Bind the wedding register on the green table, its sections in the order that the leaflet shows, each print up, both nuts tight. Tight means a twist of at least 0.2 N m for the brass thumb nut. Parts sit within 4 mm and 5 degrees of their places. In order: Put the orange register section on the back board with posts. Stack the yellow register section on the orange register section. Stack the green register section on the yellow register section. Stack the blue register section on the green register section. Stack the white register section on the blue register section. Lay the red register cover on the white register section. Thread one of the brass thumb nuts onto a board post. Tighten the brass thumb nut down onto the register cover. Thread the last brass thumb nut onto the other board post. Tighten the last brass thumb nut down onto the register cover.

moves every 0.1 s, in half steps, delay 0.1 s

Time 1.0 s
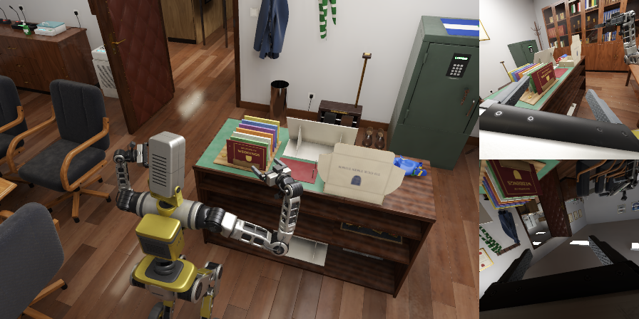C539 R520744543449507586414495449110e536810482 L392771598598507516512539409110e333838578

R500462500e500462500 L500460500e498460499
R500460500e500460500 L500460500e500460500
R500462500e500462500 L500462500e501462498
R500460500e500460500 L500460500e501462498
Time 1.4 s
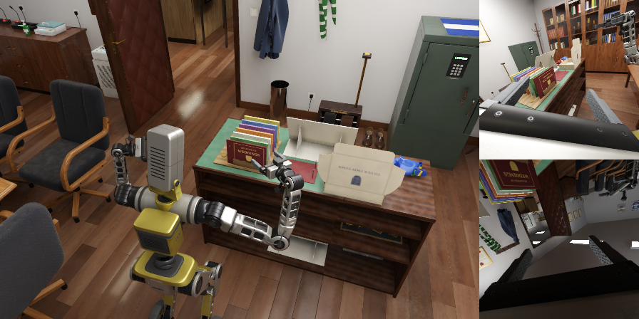C539 R520736543449507586414495449110e536801482 L392763598598507516512539409110e333829578

R500458500e500458500 L500458500e500458500
R500460500e500460500 L500460500e501460498
R500460500e500460500 L500460500e501460498
R500458500e500458500 L500458500e500458500
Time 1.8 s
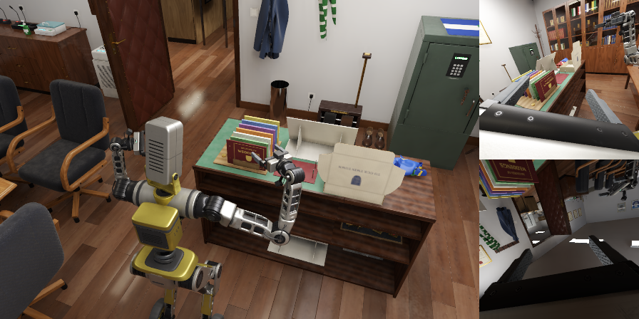C539 R520727543449507586414495449110e536792482 L392754598598507516512539409110e333820578

R500458500e500458500 L500458500e499458502
R500462500e500462500 L500462500e500462500
R500462500e500462500 L500462500e500462500
R500464500e499464502 L500464500e501464498
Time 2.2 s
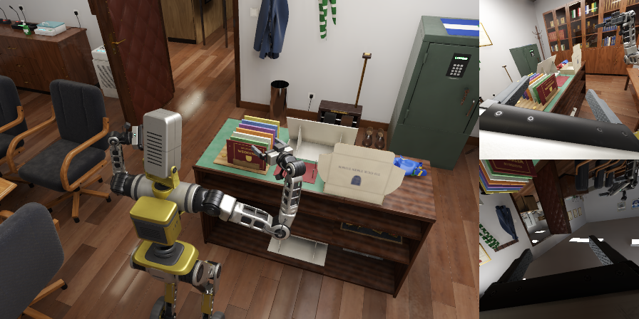C539 R520717543449507586414495449110e536783482 L392743598598507516512539409110e333811578

R500460500e500460500 L500460500e500462500
R500460500e500460500 L500462500e501462498
R500460500e500460500 L500460500e500460500
R500462500e500462500 L500462500e501462498
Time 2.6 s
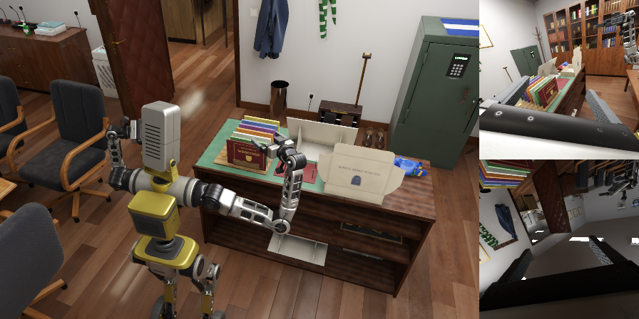C539 R520709543449507586414495449110e536774482 L392736598598507516512539409110e333802578

R500460500e500460500 L500460500e500460500
R500462500e500462500 L500462500e501462498
R500468500e497468501 L500468500e502466494
R500478500e496478502 L500478500e504476491
